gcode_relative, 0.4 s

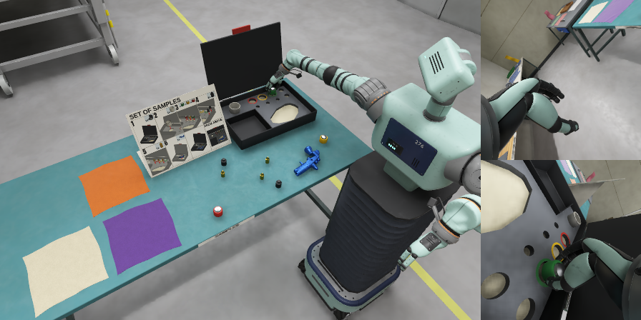R 31 -822 64, 0 -20 -98, 100 -4 0, 32, tips 13 16 104, 18 61 105, 3 62 105. L 358 270 304, 0 0 -100, -100 0 0, 50, tips 13 -8 105, 18 -71 105, 4 -71 105. Base. Camera 969 376 1180, -34 -57 -75, -85 52 0

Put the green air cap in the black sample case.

T1 G91 G1 X-0.8 Y0.3 Z-9.8 A0.0 B0.0 C0.0 S17.6
T2 G91 G1 X0.0 Y0.0 Z0.0 A0.0 B0.0 C0.0 S50.0
